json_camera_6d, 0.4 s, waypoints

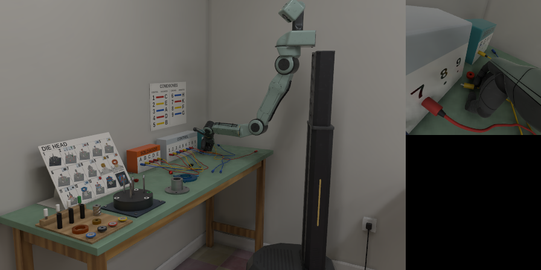R -4 130 2624, -32 91 27, 33 -16 93, 11, tips 23 35 129, 24 78 131, 8 52 90, -13 48 80. Base. Camera 586, 0 -98 -18
{"arm": {"position": [-0.004, 0.130, 2.624], "rotation": [-0.887, -0.389, 0.248, 0.332, -0.164, 0.929], "gripper": 0.011, "thumb": [0.023, 0.035, 0.129], "index": [0.024, 0.078, 0.131], "middle": [0.008, 0.052, 0.090], "ring": [-0.013, 0.048, 0.080]}, "base": [0.000, 0.000, 0.000]}

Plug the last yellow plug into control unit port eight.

{"arm": {"position": [-0.004, 0.130, 2.624], "rotation": [-0.887, -0.390, 0.248, 0.332, -0.164, 0.929], "gripper": 0.002, "thumb": [0.022, 0.040, 0.129], "index": [0.025, 0.069, 0.131], "middle": [0.008, 0.053, 0.090], "ring": [-0.013, 0.048, 0.080]}, "base": [0.000, 0.000, 0.000]}
